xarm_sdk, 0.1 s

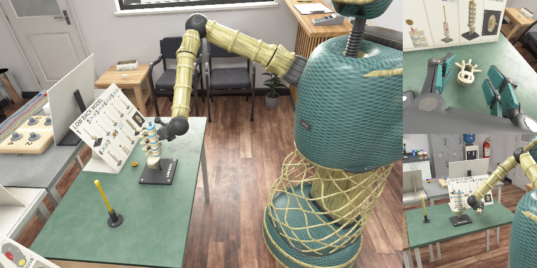R 747 -411 78, 34 -73 -60, -91 -42 1, 65. Base. Camera 885 669 860, -26 -76 -60, -92 38 -8
arm.set_servo_cartesian([747.1, -410.6, 78.1, 179.5, -53.4, -64.7])
arm.set_gripper_position(497)
base.move(0.0, 0.0, 0.0)

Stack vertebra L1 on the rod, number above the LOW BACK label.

arm.set_servo_cartesian([752.0, -420.5, 55.3, 179.4, -53.4, -66.2])
arm.set_gripper_position(420)
base.move(-0.1, 0.0, 0.0)
